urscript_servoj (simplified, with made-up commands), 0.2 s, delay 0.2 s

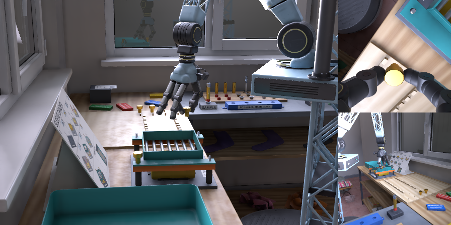R joints -2 29 42 136 -43 29 15, 405 276 168, 0 -1 -100, 43 90 -1, 24, tips 0 -25 176, 30 95 176, 0 22 177, -30 108 170. Torso joints 515. Base. Camera -197 1828 627, 38 -88 -28, -92 -40 0
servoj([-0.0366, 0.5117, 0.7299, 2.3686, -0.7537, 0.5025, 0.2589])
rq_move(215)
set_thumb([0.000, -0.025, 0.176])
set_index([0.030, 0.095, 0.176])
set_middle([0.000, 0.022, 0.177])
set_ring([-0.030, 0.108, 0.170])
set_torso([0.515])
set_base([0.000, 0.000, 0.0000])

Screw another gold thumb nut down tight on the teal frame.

servoj([-0.2494, 0.5755, 0.8061, 2.3084, -0.8172, 0.5672, 0.2538])
rq_move(239)
set_thumb([0.000, -0.014, 0.172])
set_middle([0.000, 0.005, 0.171])
set_base([0.000, 0.000, 0.0001])
